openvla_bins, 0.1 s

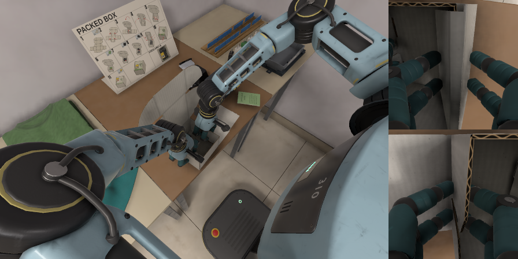R 41 20 712, -4 58 82, -61 64 -48, 0, tips 18 -5 130, 19 8 127, -19 7 128, -19 -7 128. L -27 84 652, 17 32 93, -58 79 -17, 30, tips 19 25 130, 19 -21 130, -19 -21 130, -19 25 130. Base. Camera 654, -2 -51 -86

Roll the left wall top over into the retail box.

128 128 128 128 128 128 0 128 128 128 128 128 128 128 128 128 128 128 128 127 128 128 127 127 129 30 128 127 128 128 130 128 128 130 128 128 126 128 128 128 128
